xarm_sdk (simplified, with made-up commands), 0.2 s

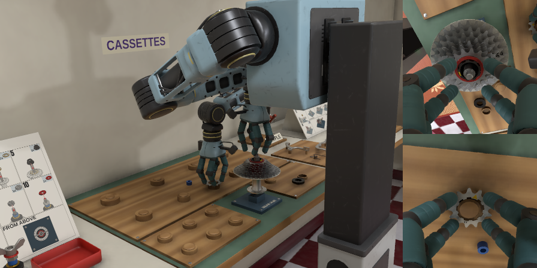R 404 -58 31, 0 1 -100, -10 99 0, 28, tips 19 -21 131, 19 23 131, -19 23 131, -19 -22 131. L 236 -54 169, 0 0 -100, 94 -33 0, 29, tips 19 22 131, 19 -23 131, -19 -22 131, -19 23 131. Base. Camera -427 887 530, 66 -71 -27, -74 -67 -4
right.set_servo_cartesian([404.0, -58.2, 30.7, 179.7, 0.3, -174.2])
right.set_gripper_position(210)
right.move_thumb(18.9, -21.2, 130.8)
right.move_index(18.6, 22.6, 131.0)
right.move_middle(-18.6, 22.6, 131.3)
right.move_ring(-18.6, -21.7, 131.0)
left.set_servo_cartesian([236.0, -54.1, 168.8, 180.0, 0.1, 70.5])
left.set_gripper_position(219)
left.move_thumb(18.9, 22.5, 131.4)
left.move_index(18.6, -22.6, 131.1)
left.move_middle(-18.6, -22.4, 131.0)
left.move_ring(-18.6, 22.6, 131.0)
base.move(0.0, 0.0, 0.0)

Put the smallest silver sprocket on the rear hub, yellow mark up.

right.set_servo_cartesian([404.6, -58.1, 31.0, 179.9, 0.2, -174.2])
right.set_gripper_position(97)
right.move_thumb(18.6, -12.5, 127.9)
right.move_index(18.6, 8.6, 125.9)
right.move_middle(-18.6, 7.6, 126.2)
right.move_ring(-18.6, -7.8, 125.9)
left.set_servo_cartesian([263.5, -9.3, 178.7, 180.0, 0.0, 70.4])
left.set_gripper_position(222)
left.move_thumb(18.9, 22.6, 131.4)
left.move_index(18.6, -21.9, 131.0)
left.move_middle(-18.6, -23.1, 131.0)
left.move_ring(-18.6, 22.0, 130.9)
base.move(-0.1, 0.0, 0.0)
